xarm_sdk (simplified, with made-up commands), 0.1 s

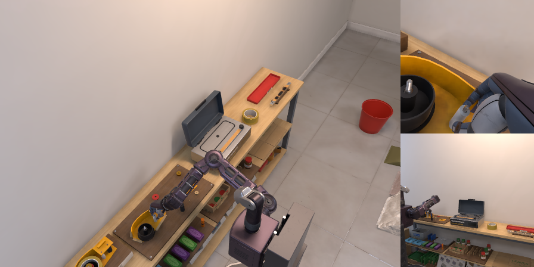R 531 90 841, 4 26 -96, 99 -11 2, 12, tips 13 22 104, 13 57 105, 5 36 59, -8 34 52, -18 33 47. Base. Camera -229 707 2390, 41 -56 -72, -82 -57 -3
arm.set_servo_cartesian([531.1, 89.9, 840.6, 179.0, -15.2, 84.1])
arm.set_gripper_position(124)
arm.move_thumb(13.3, 22.0, 104.1)
arm.move_index(12.8, 57.0, 105.2)
arm.move_middle(5.5, 35.9, 59.1)
arm.move_ring(-8.1, 34.3, 51.8)
arm.move_little(-18.3, 33.2, 46.7)
base.move(0.0, 0.0, 0.0)

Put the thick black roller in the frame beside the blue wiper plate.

arm.set_servo_cartesian([531.3, 89.9, 843.1, 179.0, -15.2, 84.1])
arm.set_gripper_position(134)
arm.move_thumb(13.1, 21.8, 104.1)
arm.move_index(12.5, 57.6, 105.2)
arm.move_middle(5.4, 36.3, 60.8)
arm.move_ring(-8.1, 33.9, 54.7)
arm.move_little(-18.3, 33.6, 48.1)
base.move(0.1, 0.0, 0.0)
